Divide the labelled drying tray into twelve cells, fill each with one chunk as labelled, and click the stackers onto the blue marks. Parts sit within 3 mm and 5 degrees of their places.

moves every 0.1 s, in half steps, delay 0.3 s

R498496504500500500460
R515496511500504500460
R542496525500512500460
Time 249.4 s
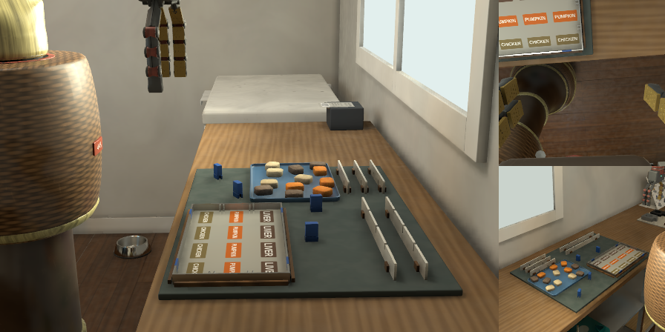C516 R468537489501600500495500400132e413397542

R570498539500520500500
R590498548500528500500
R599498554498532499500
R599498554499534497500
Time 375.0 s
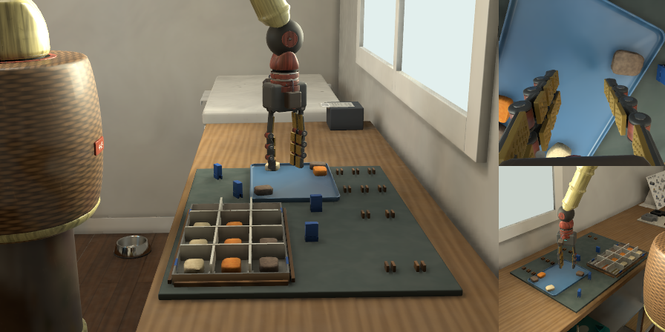C516 R520600612500600500409500458053e465443599

R547496577501538498500
R547498577503538499500
R546500575502536496500
R537506560502526496500
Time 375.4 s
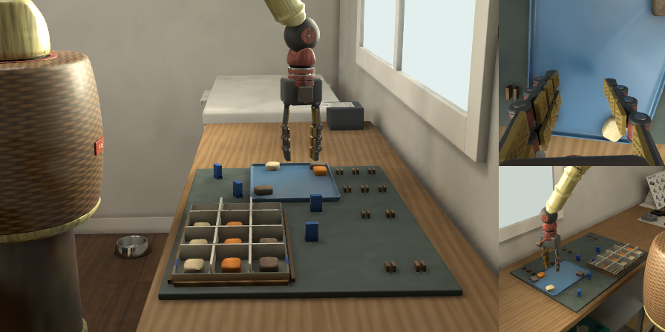C516 R533600631500600499401500489053e469452610

R525512543501516498500
R512508523503508499500
hold
hold
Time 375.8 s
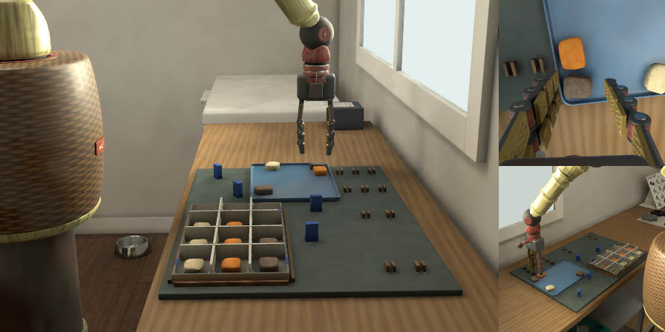C516 R541601645501600500401501511053e471459616

hold
hold
hold
R499498497
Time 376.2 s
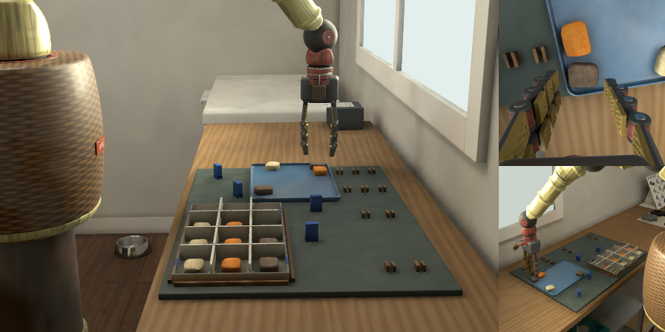C516 R543602648501600500401501514053e471461618

hold
hold
R497496497
hold
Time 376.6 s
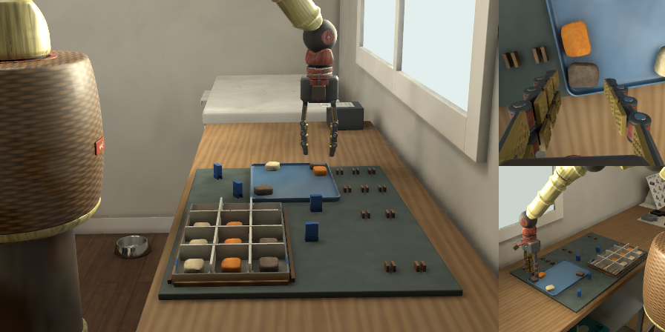C516 R543603648501600501401501514053e471462618

hold
R493512495500510500500
R490526493500518500500
R492532494
R497522497500504500484
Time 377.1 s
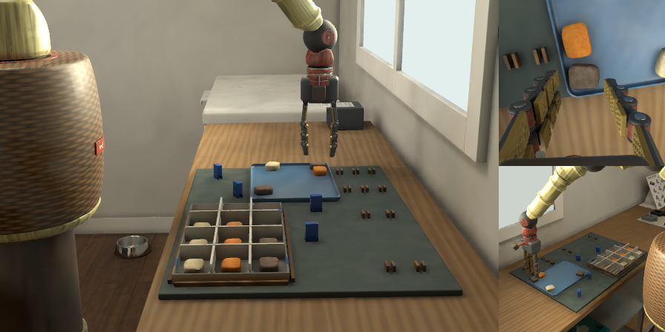C516 R543603648501600501401501514053e472462617

R497512497
R496502498
R498498499
R496498498
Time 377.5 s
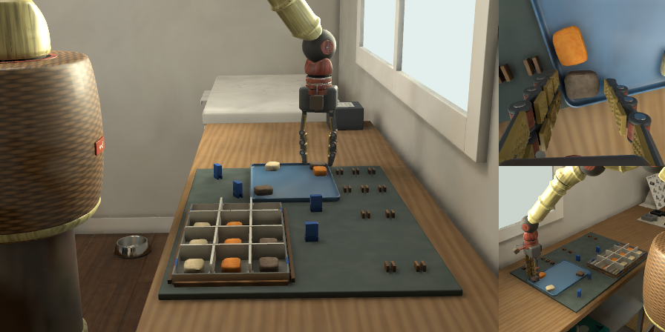C516 R542609647500600500403500522053e473466618

hold
R496498498500500500500
hold
hold
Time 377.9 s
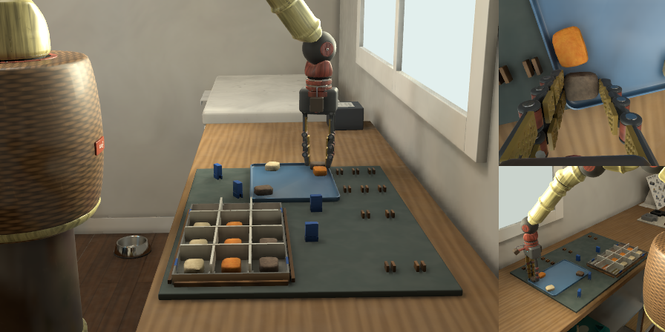C516 R543610647501600500403501522040e473467618

R496468494500496500500
R493442486500488500500
R487432464501476498500
R475450437500466500500
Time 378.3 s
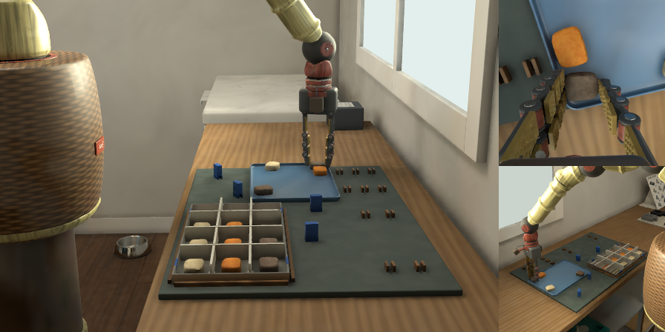C516 R542609647500600500402500522039e473467618

R474470419499462502500
R473488412499462502500
R473498412499460502500
R470498413499460502500
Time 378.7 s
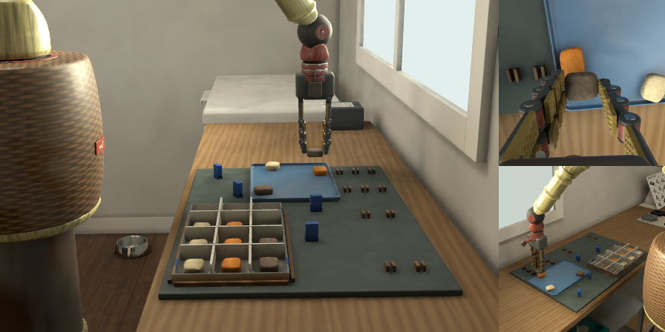C516 R539598638501600500400501503039e470455613

R468494412499460502500
R468494412500462500500
R468494412500462500500
R468496412499460502500
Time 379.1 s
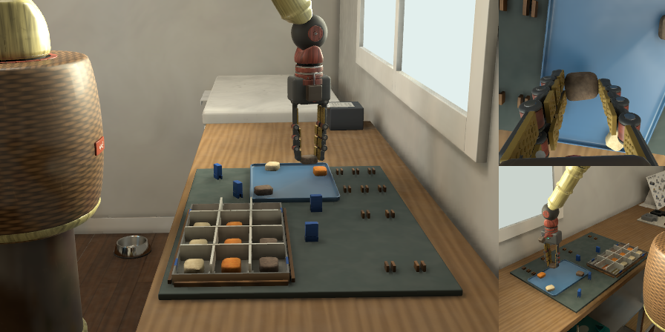C516 R533598619501600500403501474039e469448603

R470496413497460501500
R470498413497460501500
R470496413500460500500
R468496412500460500500
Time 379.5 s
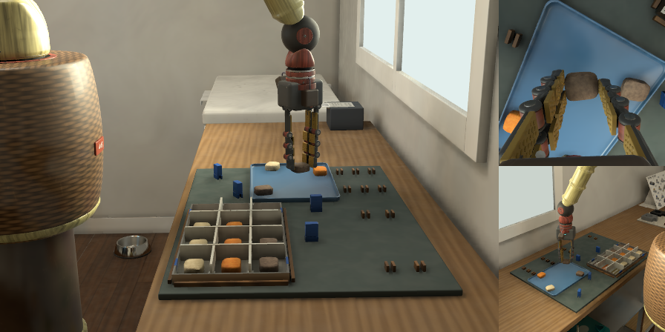C516 R527598600501600500415501447039e468443592

R468496412498462499500
R470496413497462501500
R470496413499460502500
R470498413499460502500
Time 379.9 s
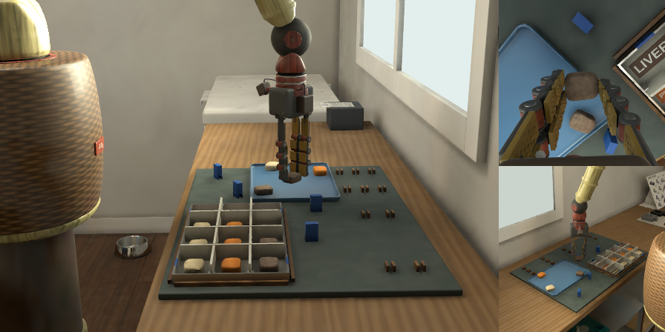C516 R521598582501600500434501425039e466440581

R470498413498460499500
R468496412498460499500
R471496411498462499500
R471498416500462500500
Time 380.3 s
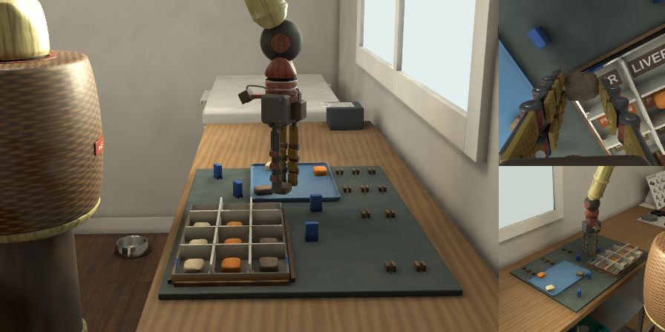C516 R515598563501600500459500409039e464438570

R474506430500470500500
R480512446497480501500
R489510471497490501500
hold
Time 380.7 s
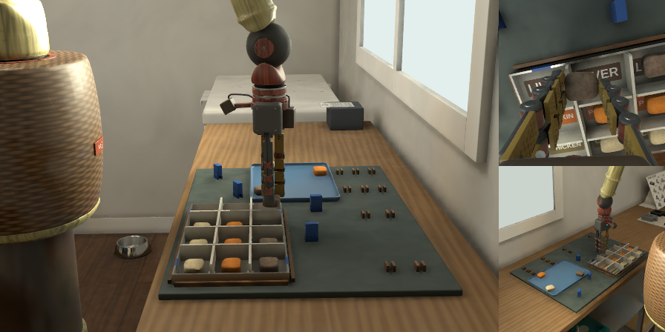C516 R509598545501600500485501401039e461437558

R497496501
hold
R497496501
hold
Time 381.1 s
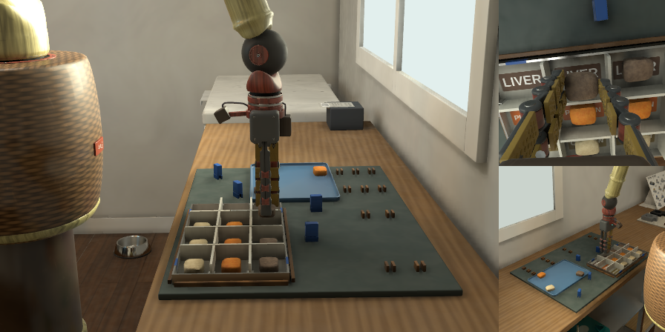C516 R507600539501600500492500400039e460439553

R499496502
R499496502
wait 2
R498520504
R497540507500498500500
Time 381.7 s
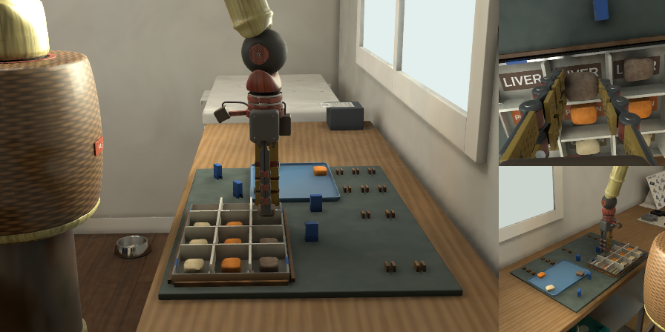C516 R507600539501600499492499400039e460438553

R497544507
R501530503501500498505
R497516501
hold
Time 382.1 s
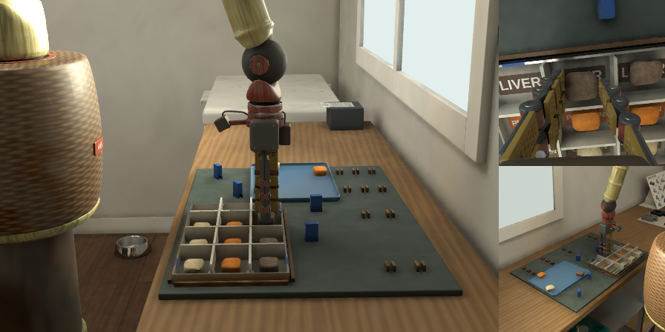C516 R507606540501600499493499400039e462442553

hold
hold
R498498499
hold
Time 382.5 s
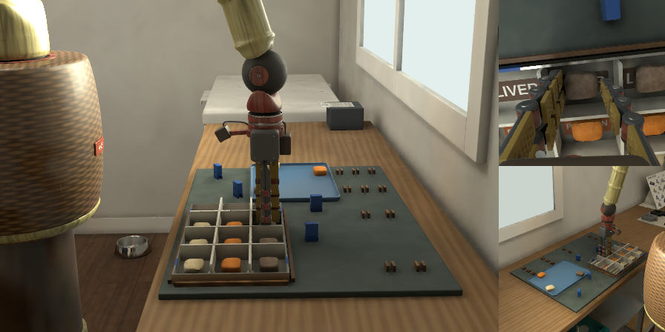C516 R507609540501600500492500400044e464446553

hold
hold
R498468504500500500508
R502442512
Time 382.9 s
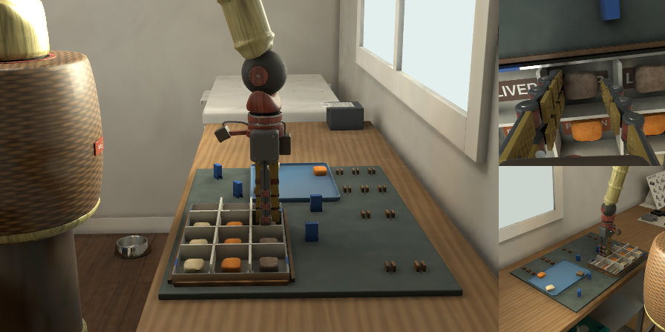C516 R507609540501600500492500400044e464446553

R518444545498498499500
R526468581500496500500
R535486605499494502500
R539494606500494500500
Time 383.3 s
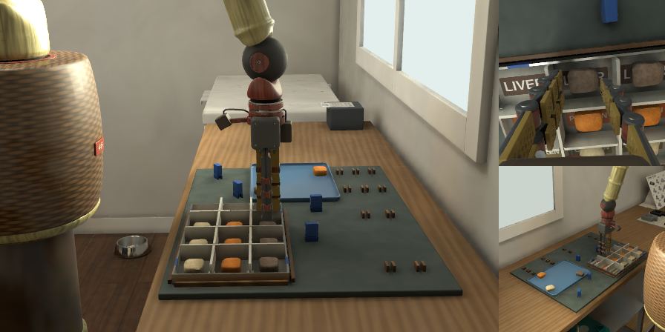C516 R508602542502600500492500400044e462441554

R537498605
R534496602502496501500
R536496603503494499500
R536496603503494499500
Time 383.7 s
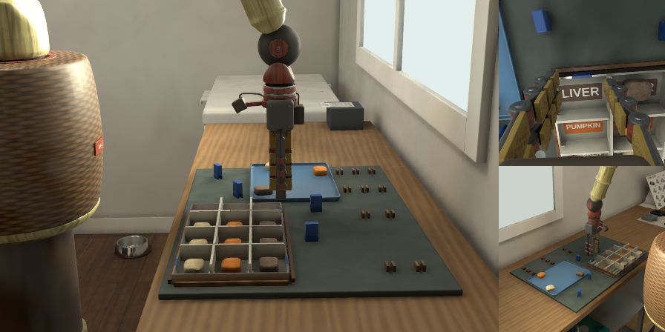C516 R516600564501600499496499400052e464439567

R536498603503496499500
R537496601503496499500
R534498602503494499500
R537496601
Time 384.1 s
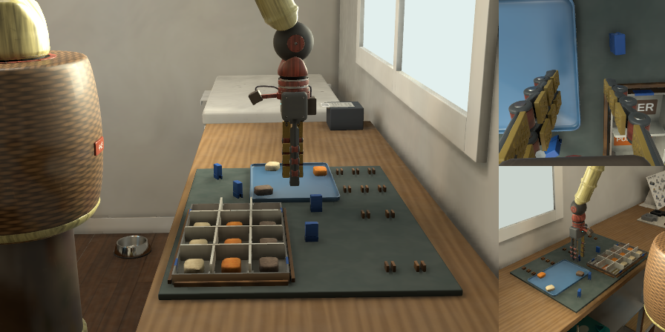C516 R524600586501600499500499400052e467442582

R537496601500496500500
R537496601500494500500
R534498602503494499500
R534500598503496499500
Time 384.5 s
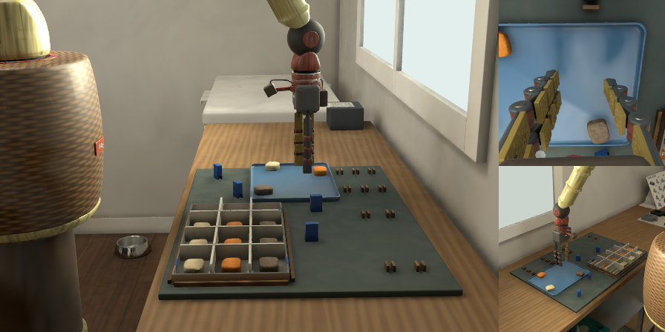C516 R532600608501600500503500400052e469446595

R526506577
R516512553501498498500
R508508523
R500500504
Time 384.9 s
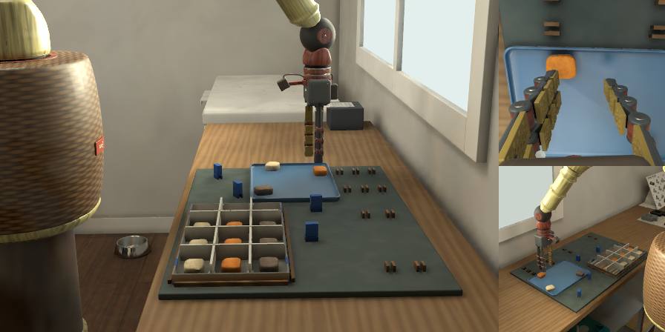C516 R540600630500600499506499400052e471454607

R497496497503500499500
R497496497
hold
hold
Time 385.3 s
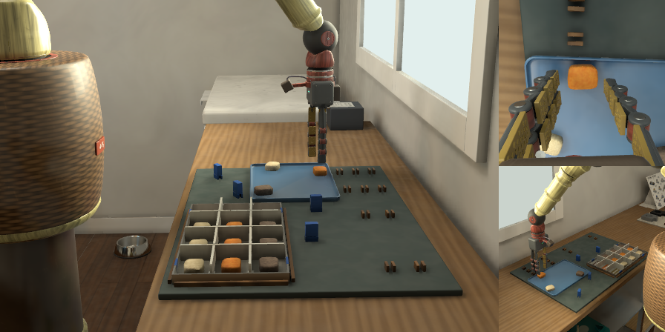C516 R542602635501600500507499400052e472458611

hold
hold
R497496497
hold
